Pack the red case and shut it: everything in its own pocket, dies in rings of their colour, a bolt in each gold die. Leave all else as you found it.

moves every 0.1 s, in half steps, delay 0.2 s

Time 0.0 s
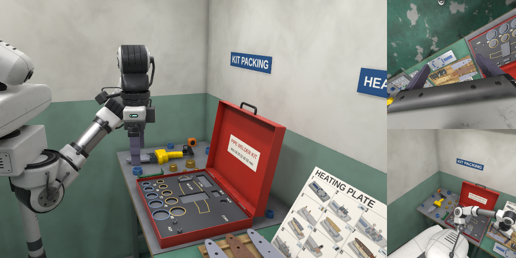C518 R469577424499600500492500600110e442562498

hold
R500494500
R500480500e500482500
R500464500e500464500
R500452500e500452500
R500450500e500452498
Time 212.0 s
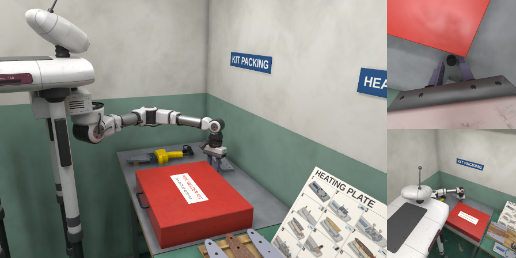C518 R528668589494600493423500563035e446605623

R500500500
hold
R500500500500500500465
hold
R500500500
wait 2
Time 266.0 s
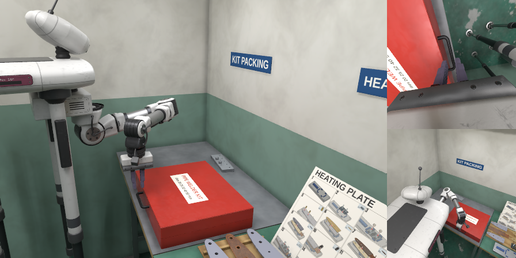C518 R451641503500600500406500465019e473587591

hold
hold
hold
hold
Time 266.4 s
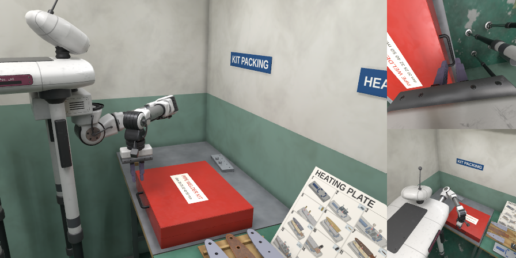C518 R451636503500600500406500465019e473584590

hold
hold
hold
hold
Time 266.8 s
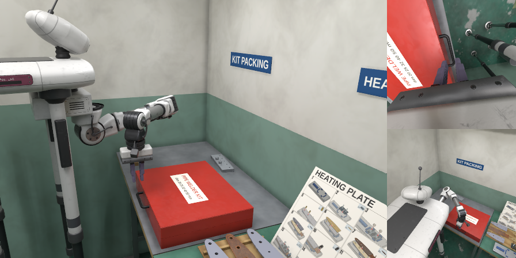C518 R451636503500600500406500465019e473584590

hold
hold
hold
hold
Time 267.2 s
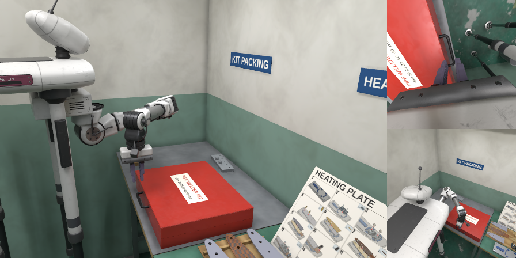C518 R451636503500600500406500465019e473584590

done
